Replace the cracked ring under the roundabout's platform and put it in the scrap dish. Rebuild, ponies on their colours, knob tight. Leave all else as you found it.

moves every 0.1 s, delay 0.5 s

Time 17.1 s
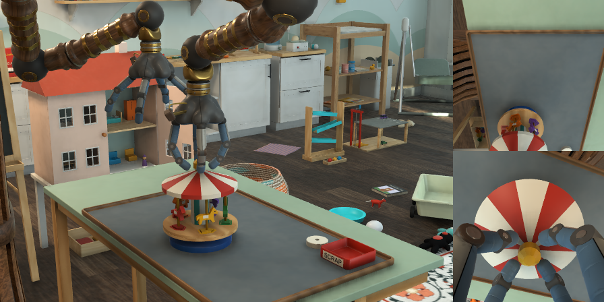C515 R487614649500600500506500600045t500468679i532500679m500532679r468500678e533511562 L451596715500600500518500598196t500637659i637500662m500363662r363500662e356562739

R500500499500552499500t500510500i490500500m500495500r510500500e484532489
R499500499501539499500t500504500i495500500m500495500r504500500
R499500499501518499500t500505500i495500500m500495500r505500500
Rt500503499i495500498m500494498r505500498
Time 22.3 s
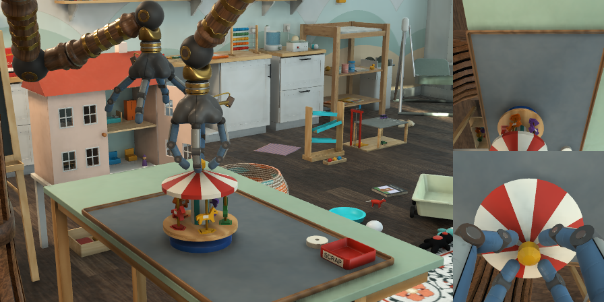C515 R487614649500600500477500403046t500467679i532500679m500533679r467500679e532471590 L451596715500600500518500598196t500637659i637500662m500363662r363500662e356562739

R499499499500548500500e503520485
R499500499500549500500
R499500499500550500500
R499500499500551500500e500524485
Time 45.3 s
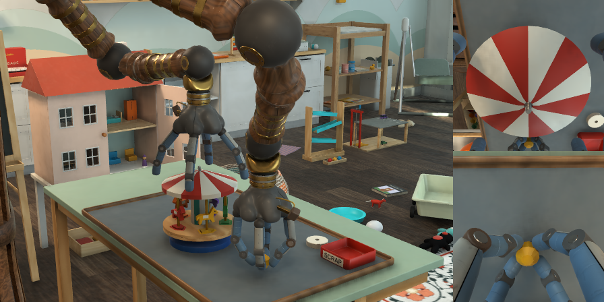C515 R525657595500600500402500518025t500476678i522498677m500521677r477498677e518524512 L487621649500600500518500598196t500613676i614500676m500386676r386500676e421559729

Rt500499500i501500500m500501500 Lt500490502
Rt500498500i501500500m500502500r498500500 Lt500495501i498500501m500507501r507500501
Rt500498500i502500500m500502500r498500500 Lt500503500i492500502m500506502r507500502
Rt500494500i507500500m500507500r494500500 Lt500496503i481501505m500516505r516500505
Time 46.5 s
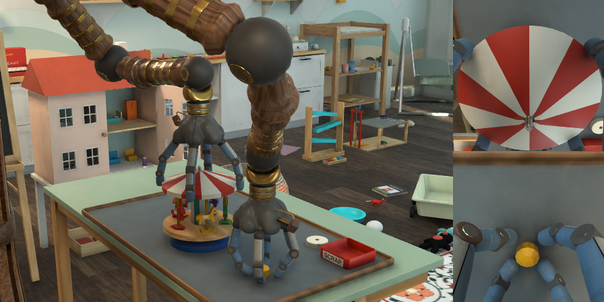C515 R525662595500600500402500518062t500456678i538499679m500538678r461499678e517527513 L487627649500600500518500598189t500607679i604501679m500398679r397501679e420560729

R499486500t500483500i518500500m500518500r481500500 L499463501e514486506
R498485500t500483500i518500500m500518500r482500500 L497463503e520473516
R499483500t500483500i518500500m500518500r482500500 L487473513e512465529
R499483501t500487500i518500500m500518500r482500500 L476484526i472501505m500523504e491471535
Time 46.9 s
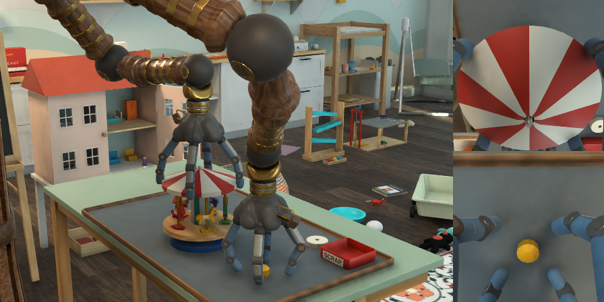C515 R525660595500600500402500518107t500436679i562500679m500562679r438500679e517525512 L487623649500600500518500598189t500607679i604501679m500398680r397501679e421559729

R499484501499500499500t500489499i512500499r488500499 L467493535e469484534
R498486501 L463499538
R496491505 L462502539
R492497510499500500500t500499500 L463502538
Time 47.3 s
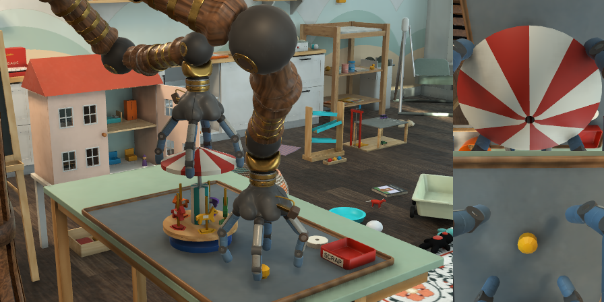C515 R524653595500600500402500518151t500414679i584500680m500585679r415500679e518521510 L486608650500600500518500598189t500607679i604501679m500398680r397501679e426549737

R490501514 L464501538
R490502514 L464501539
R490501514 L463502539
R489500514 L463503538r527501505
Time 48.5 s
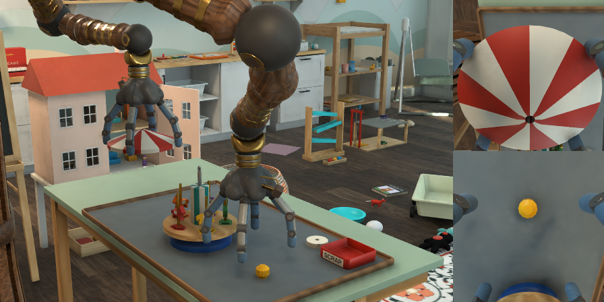C515 R516648607501600498402501518180t500400679i599500679m500599679r400500679e521525519 L442613697500600500518500598189t500607679i604501679m500399680r397502679e362531765

R494500505 L499543499e504518488
R496499503 L499534499i472502505m501522504e504515490
R498499502 L499523499
R499500501 L499513500
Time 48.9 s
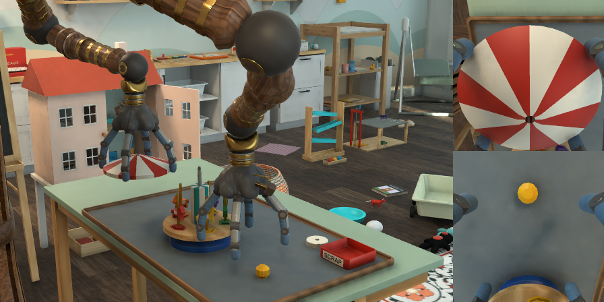C515 R513648612501600498402501518180t500400679i599500679m500599679r400500679e522527523 L440635699500600499518501598189t500607679i604501679m500399680r397502679e361539760

R499500500 L499505499
hold
hold
Li471501505r526502504
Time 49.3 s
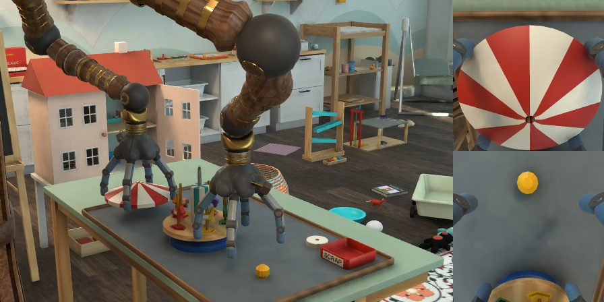C515 R511648614501600498402501518180t500400679i599500679m500599679r400500679e522528525 L440654699500600500518501598189t500607679i604502679m500399680r397502679e362545756

hold
hold
L500499499
hold
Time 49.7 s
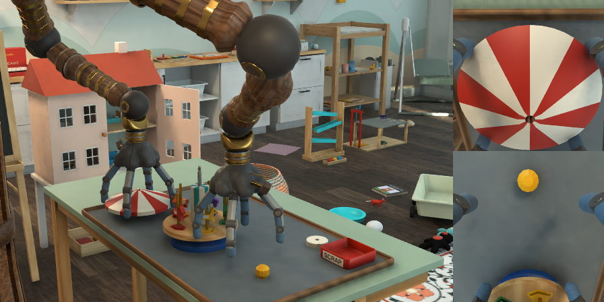C515 R511649614501600498402501518180t500400679i599500679m500599679r400500679e522528525 L440656699500600500518500598189t500607679i604502679m500399680r397502679e362546755

L500499499
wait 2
L499503499
L499508499i471502505m500520504
L500511499
L500513499
L499512500
L499508500t500489503i478502505m500515503r520502504
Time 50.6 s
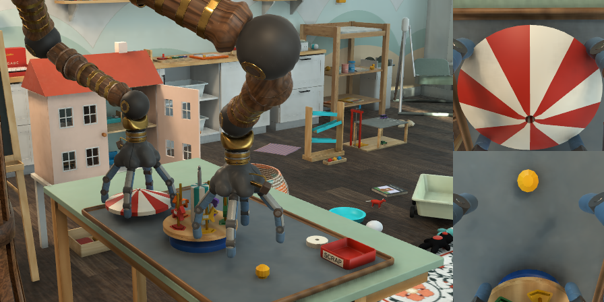C515 R511649614501600498402501518180t500400679i599500679m500599679r400500679e522528525 L440657699500600500518500598189t500607679i604502679m500399680r397502679e362546755

L499504500t500496501i493500502m500505501r507501502
Lt500501500i501500500m500499500r499500500
R500500499 Lt500501500i501500500m500498500r499500500
Lt500501500i502500500m500498500r498500500
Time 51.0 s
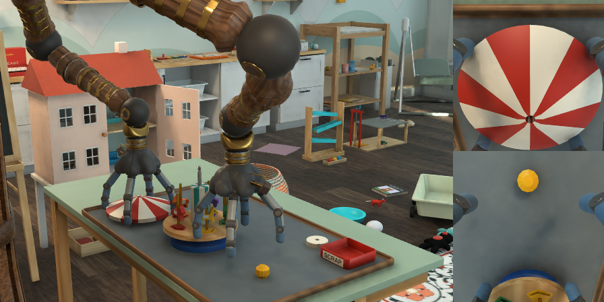C515 R511649614501600498402501518180t500400679i599500679m500599679r400500679e522528525 L440663698500600500518500598189t500607679i604502679m500399680r397502679e363548754

Lt500502500i502500500m500497500r498500500
R499499499 Lt500505498i506500499m500492499r494499499
L499497499t500511494i512499495m500485494r487498495
L499492499t500511494i509498496m500484494r487498495
L500484499t500504497i505498497m500491495r493499496e499496502
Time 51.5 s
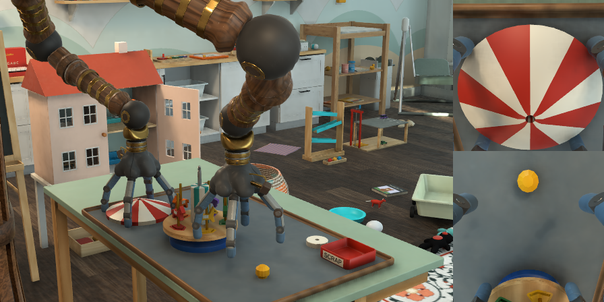C515 R511649614501600498402501518180t500400679i599500679m500599679r400500679e522528525 L440663699500600499518501598193t500610679i607502678m500397680r394502679e363548754

L500476499t500487505i496499503m500503502r505499503e498494504
L504470497t500483506i489500505m500513505r513500505e503493505
L509470493t500485504i487500504m500514504r514500504
L519480486501500501500t500495501i487500502m500512502r513500502
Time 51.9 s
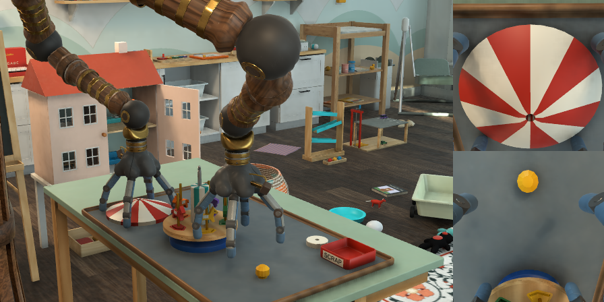C515 R511649614501600498402501518180t500400679i599500679m500599679r400500679e522528525 L440662699500600500518500598196t500620674i617501675m500384675r383501675e363548754

L527493481t500501500i495500500r506500500
L532499478t500502500i496500500m500505500r504500500
L531500479t500498500e532519484
L526500481501500500500
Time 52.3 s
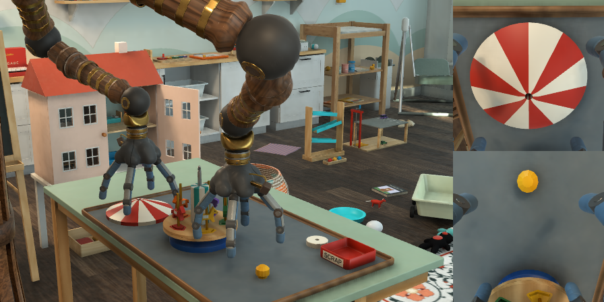C515 R511649614501600498402501518180t500400679i599500679m500599679r400500679e522528525 L442650697500600500518500598194t500605678i608500679m500392678r392500679e363545756

L521500484m500501500r501500500
L514500489t500497501i493500501m500506501r507500501
L508500494t500498500i499500500m500499500r499500500
L504500497m500498500r498500500
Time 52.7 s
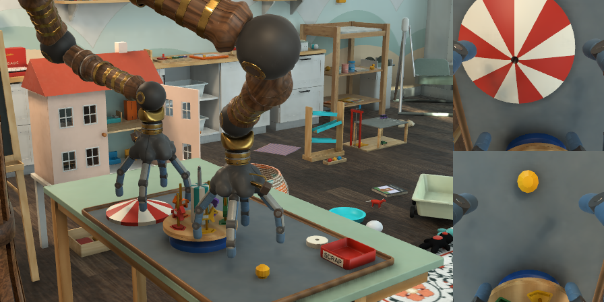C515 R511649614501600498402501518180t500400679i599500679m500599679r400500679e522528525 L456649689499600501518500598184t500604679i601500679m500400679r400500679e377552751

Li503500499
hold
hold
R497505503 L500506498
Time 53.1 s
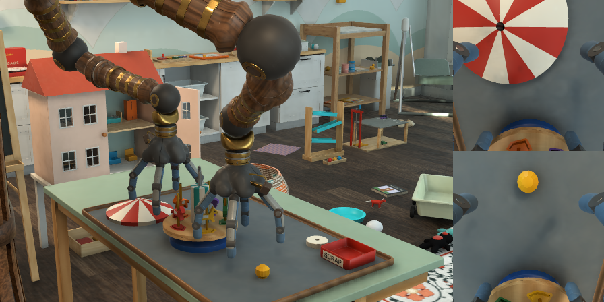C515 R511649614501600498402501518180t500400679i599500679m500599679r400500679e522528525 L463649684498600501518499598177t500600679i597500680m500403679r403500679e385555747

R495511506 L502512496
R493512508 L504512493
R492510510 L505508491
R491505511 L506504489
R492501510 L506501489
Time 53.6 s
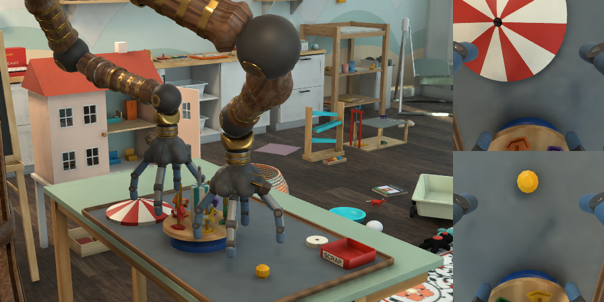C515 R511650615501600498402501518180t500400679i599500679m500599679r400500679e521528525 L463650683499600501518499598180t500600679i600500679m500400679r400500679e386556747

R492499509 L506499490
R492499509501499500500m496502499 L505499490m496499500r499497499
R493499508m495503499r498505500 L504499491m495497499r497495499
Rm494505498r496506499 Lm494495499r495494499
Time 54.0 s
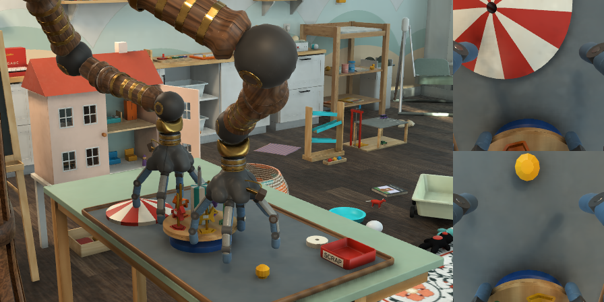C515 R508654619501600498402501518180t500400679i599500679m501599679r400500679e520533530 L466654680499600501518499598180t500600679i600500679m501400679r400501679e389559744

Rm490507498r494507499 Lm489494498r493493498
Rm488508498r492511499 Lm487492498r492492498
Rm487509498r491512498 L501499495m486491498r492491498
R495496504m486510498r491513498 L501496495m485490498r491490498
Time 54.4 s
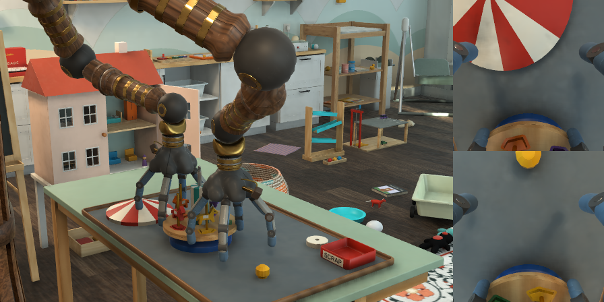C515 R506654621501600498402502517175t500400679i599500679m508595680r405493680e520534532 L468654678498600502518498598176t500600679i600500679m508405680r405507680e391560742

R495492504m485511498r491511498 L502492495m484490498r491489498
R494485504m487511497r492512498 L502485494m487490497r491488497e501501498
R494478505m487510497r492512497 L502478494m486490497r491487497
R494471505m486510497r492513497 L502470494m485490497r491486497
R494465505m485510496r491514497 L502464493m485490497r491485497
R494460505m484511496r491515497 L502460493m484489496r491485497
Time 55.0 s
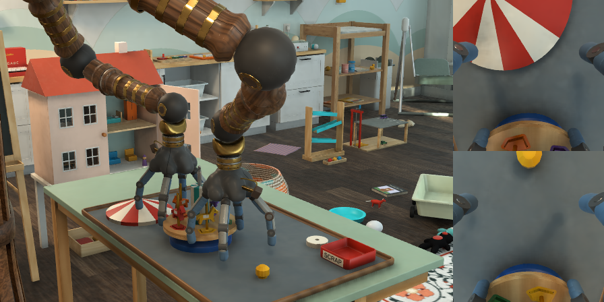C515 R507653621502600498402502517177t500400679i599500679m506597680r402494680e521533532 L467653678498600502518498598177t500600679i600500679m507403680r403507679e392559742

R494458505r491516497 L502458493m483489496r491484497
R493458506m483511496r491516497 L502457493m482489496r491483497
R493458506m482510496r491517497 L503458493m481489496r490482497e507496503
R493459506m481510496r491518496 L503460493r490481497e508497501
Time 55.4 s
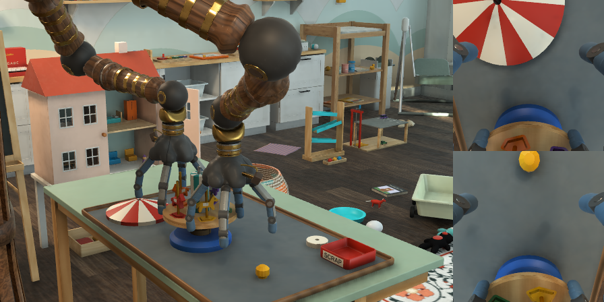C515 R507642621502600498402503517178t500400679i599500679m506598679r402495679e523527530 L467642678498600503518498598178t500600679i600500679m506402679r402506679e392557745

R493462506m481510496r491519496 L502462493m480489496r491481497e509496501
R493468506m480510496 L502467493m479489495r491481496e510494502
R493475506m479510496r491520496 L502474493m478490495r492480496e513488506
R493482506m478510496r491520496 L502482493m478490495e515485508
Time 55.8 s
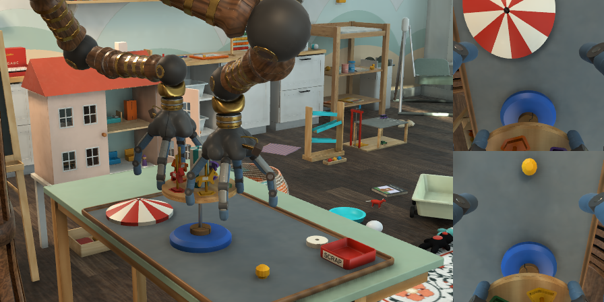C515 R507624621503600498402503518180t500400679i599500679m505599679r401496679e526518527 L467624678498600503518497598180t500600679i600500679m505401679r401504679e393553748

R493488506r492521496 L502489492m477490495r493480496e512488506
Rm478509496 L502494492e508494502
Rm477508495r492521496 Lm477491495r494480496
L503497492m476491495r495479496
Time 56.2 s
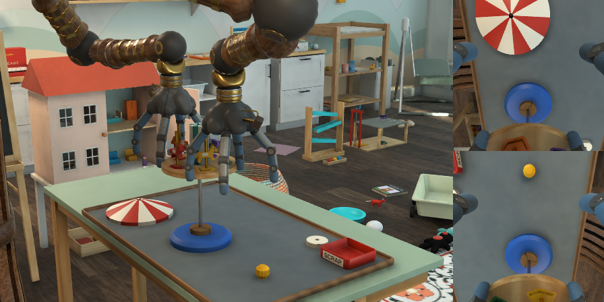C515 R507611620502600497402503518181t500400679i599500679m503600679r400497679e528511525 L467611679498600503518497598181t500600679i600500679m504400679r399502679e396549751

R492497507502500501500r493522496 Lr495479497
Rm477508496r494522497 Lm476492496
Rm476508496r495522497 Lm475492496r495478497
Rr495523497 Lr496478497
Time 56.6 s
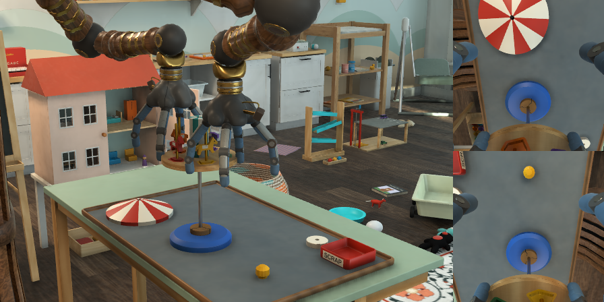C515 R508609620502600497402503518181t500400679i599500679m502601679r399498678e529509525 L467609679498600503518497598181t500600679i600500679m502399678r398502678e399545753

R493498510 L504497495
R495498514m475507495r496523497 L506497499m474493495r497477497
R498498521r497523497 L509498505m474494495
R501497528r497524497 L513498511r498477497
R505497536r498524497 L517498519
R508498541m474507496 L519498525m473495495r498476497
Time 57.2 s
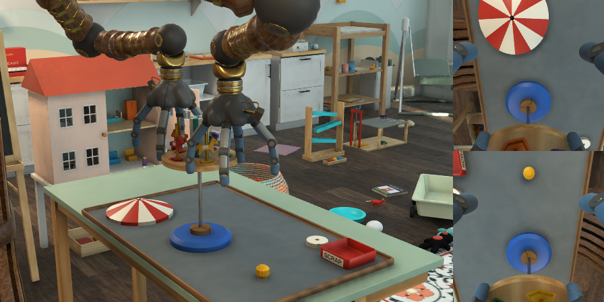C515 R508609620503600497402503518181t500400679i599500679m502601679r398499678e529509525 L467609679498600503518497598182t500600679i600500679m502398679r398501678e399545754

R509498545r499524497 L521497529r498476497
R510497546m474506496r499524497 L522497530
R510497546m474505495e504501539 L522497530m473495496r500475498
R510498546m473504495r499525497 L522498529m472496496
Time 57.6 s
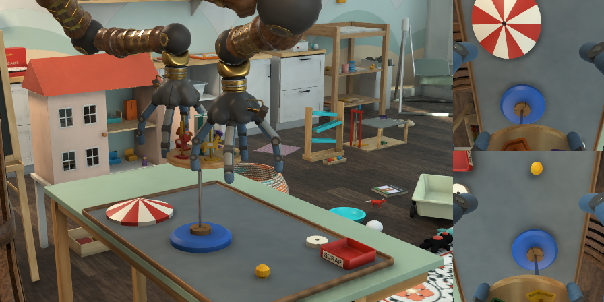C515 R512609628502600497402503518181t500400679i599500679m502601679r398499679e531510533 L471609688497600503518497598182t500600679i600500679m502398678r399502678e397542756

R510501545 L521501529
R509506544m473504496r500525497 L521506527r501475498
R507515540m473503496 L519515522m472497496
R505524534r501525497 L517524517r502475498
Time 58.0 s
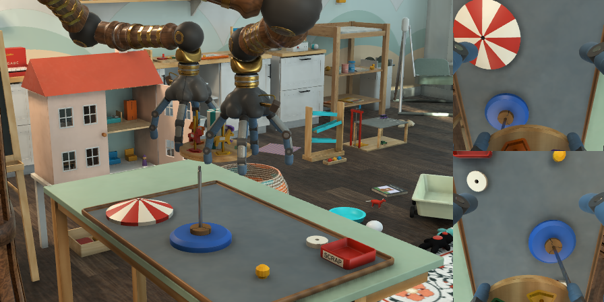C515 R520609645502600496402503518182t500400679i599500679m501602679r399499678e533510548 L479609704497600503518498598182t500600679i600500679m501399678r398501678e394536760

R500532524m473502496r502525498e491520525 L512532507m472498496r503475498
R496537516e491519519 L508537499r504476498
R493540510m473501497r503525498 L506539493m472499496
R492540507m473500497r504524498 L505539490m472500497r505476498
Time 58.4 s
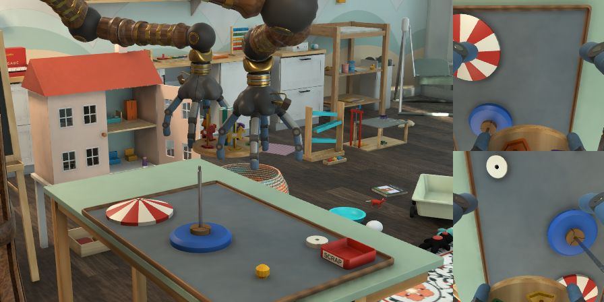C515 R528613661502600496402503518182t500400679i599500679m501602678r398500678e532513563 L486613720497600503518498598182t500600679i600500679m501398678r397500679e394534762

R491540506r505524499 L503540489
R492540507m474499497 L503540489m471501497
R492539507r506524499e487521514 L503539489r506476499
R492537506m474498497 L504537490m472502497
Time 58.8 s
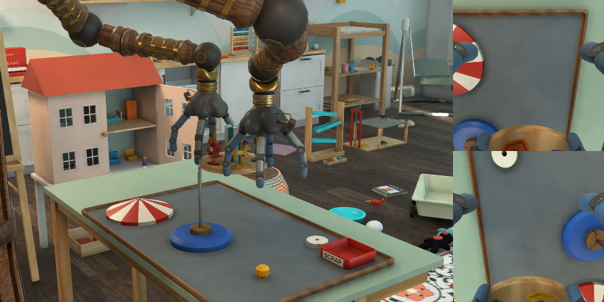C515 R530630666502600496402503518183t500400679i599500679m500602678r397500678e528521571 L489630726497600503518498598183t500600679i600500679m500398678r398500678e394539759

R492531506r507524499 L504531490m472503497r507476499
R492525506r508524499 L503524489
R492517506m474497498 L503516490m472504497r508476499
R492511506r508524500 L503511490r509476499
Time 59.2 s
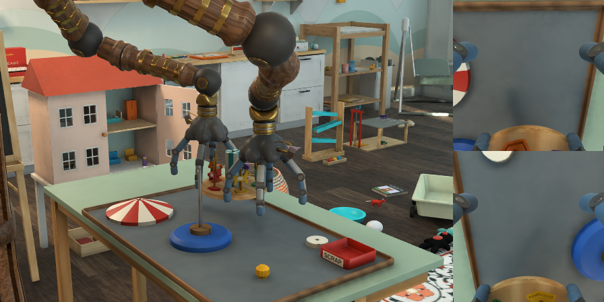C515 R530648666502600496402503517182t500400679i599500679m500602678r397500678e523531575 L488648726497600503518498598183t500600679i600500679m500397678r398500678e395546753

R492507506m474496498r509524500 L504507490m473505497
R493505505 L503505491r510476500
R496502502m474495498r510524500 L501501494m473506498
R498501498 L498501498r511477500
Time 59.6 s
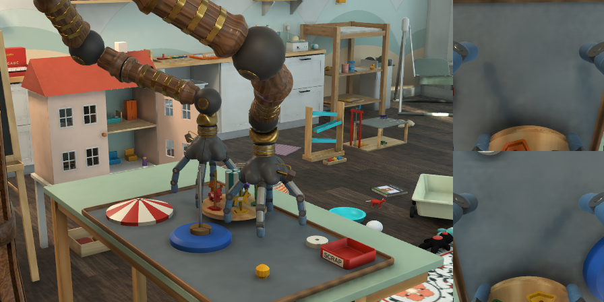C515 R530660666502600497402503517182t500400679i599500679m500602678r398501678e519537578 L488660726497600503518498598183t500600679i600500679m499397678r397500678e396551749

R501500494m475493499r512522500 L496500502m475508499r513478501
R503499491m478491500r514520501 L494499505m477511500
R504498490m479488500r515518501e503497495 L493498506m482513501r516481502
R503498491m487487502r515513501 L493498506m487513501r517486502
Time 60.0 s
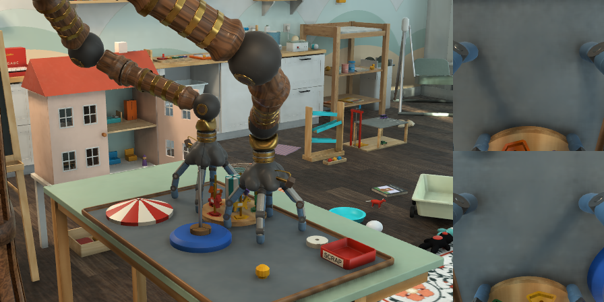C515 R530663665502600498402502517184t500400679i599500679m499603678r397502678e518539578 L488663726498600502518498598184t500600679i600500679m498397677r396499678e396552748

R501498495m492488502r514509501 L496499503m492512501r515491502
R500499498m498491502r510505501 Lm498508501r511497502
Rm501494501r504501501 Lm501505502r508500502
Rm504496501r501498501 L499500499m503502502r506503502
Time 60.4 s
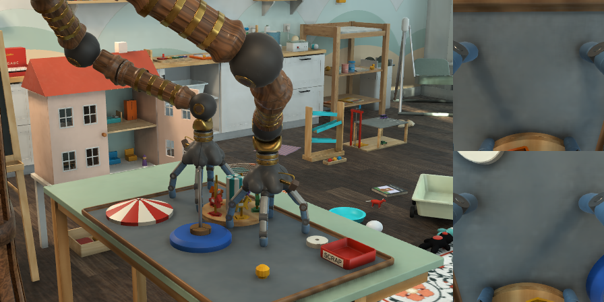C515 R533663662502600499402502518184t500400679i599500679m486604677r398511678e519538574 L486663730499600502518499598184t500600679i600500679m485397677r397488678e392552750

R500499498m506498501r499496501 Lm505500501r504504501
R501494496m507501501r497494500 Lm507498501r502506501
R502486495t500505500i497500500m511499500r500490499 Lm508497500r501507501
R501471495500500498500t500510500i491500500m512495499r505489499 Lm509496500r499509501
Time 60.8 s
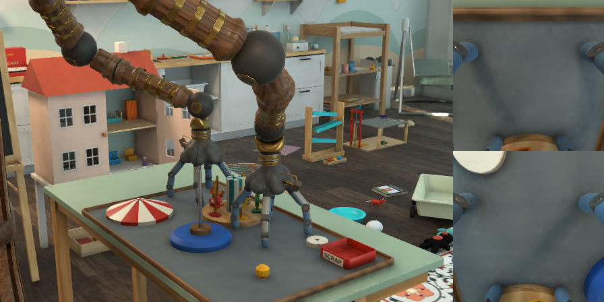C515 R533663661501600499402501518175t500401679i599500679m481595679r409516679e519538573 L485663731500600501518499598174t500600679i600500679m481406678r406483679e391551750

R498460494502500497500t500514500i488500500m510492499r509491499 Lm508496499r498509500
R494453495504500495500t500511500i488500500m505490499r511495499e515477477 Lm508496499r497510500
R489451497505500493500t500507500i488500500m502488500r512498500e514476478 Lm507497500r497509500
R487450498505501492500t500504500i488500500m501488500r513499500e511478479 Lm505498500r497509500
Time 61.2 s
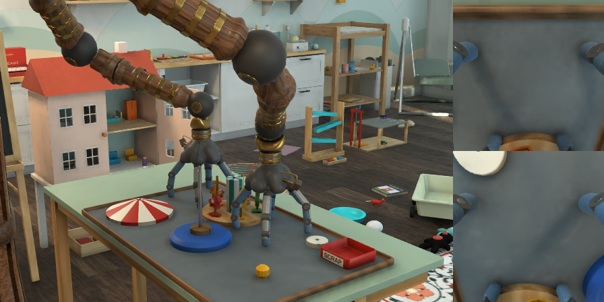C515 R534660660501600499402501518172t500402679i599500679m490593680r408510680e521537571 L485663730500600500518500598175t500600679i600500679m487406680r407486680e391551750

R487449498505501492500t500505500i488500500m501487500r513499500e509479481 Lr497506499
R488449499506500492500t500507500i488500500m500488500r512500500e508480484 Lr497506499
R487450499506500491500t500508500i488500500m500488500r512500500e507481486 Lr498505499
R483452498506501490500t500509500i488500500m500489500r505500500 Lr498504500
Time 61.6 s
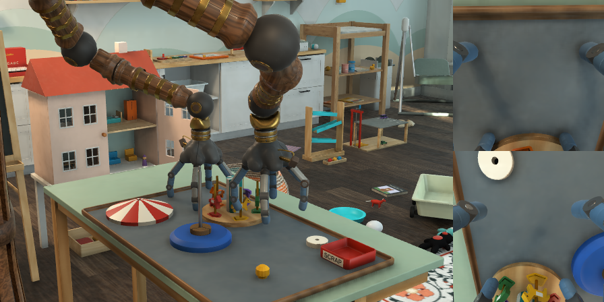C515 R532640659510599505402509518146t500416679i584500679m499582679r420501678e527527560 L485663730500600501519499598179t500600679i600500679m498401679r404494680e390551750

R478455496507501489500t500510500i495500500m500495500r505500500
R469464494508501488500t500511500i495500500m500496500 Lm500501500
R461474493509501486500t500501500i498500500r502500500 Lr499501500
R454487492510501485500t500503500i490500499m500491499r509500499
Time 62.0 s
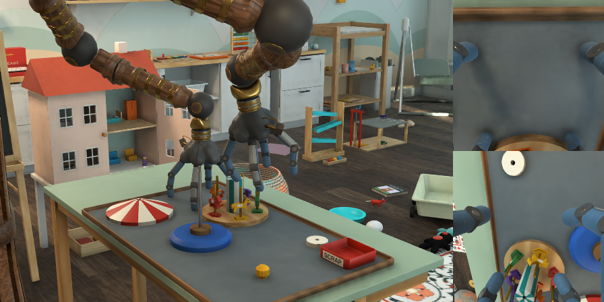C515 R527618659523596514404520520124t500424679i569500679m500567679r435500679e531518552 L485663731499600501518499598181t500600679i600500679m500400679r401501679e391551750

R451497491510501485500t500502500i498500500m500499500r501500500 Lr500499500
R451505490509501486500t500505500i499500500
R454513491509501487500t500505500 Lr500498500
R470530494506500491500t500504499i493500499m500494499r506500499
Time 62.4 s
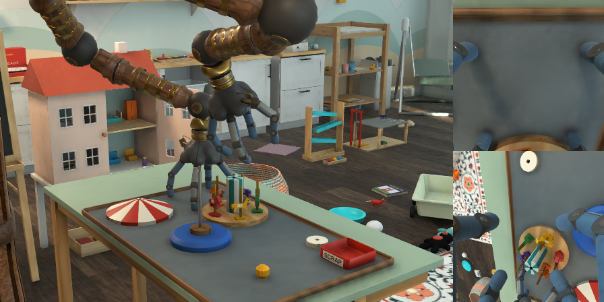C515 R515602657540588525410534525106t500435679i562500679m500560679r439500679e531517548 L485663731499600501518499598181t500600679i600500679m500400679r400502679e391551750

R487545497t500502500i501500500m500501500r499500500
R497551498 Lr501499500
R499551499500500500500 Lr501499500
R499548498
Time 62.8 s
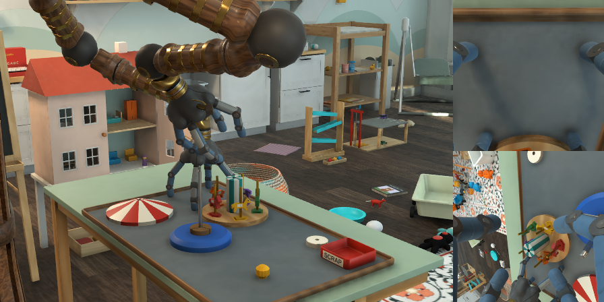C515 R495603653558573536419548533101t500438679i559500679m500559679r441500679e525531555 L485663731499600501518499598181t500600679i600500679m500400679r399502679e391551750

R498543498 Lr501498500
R499531498
R500519498
R499509499
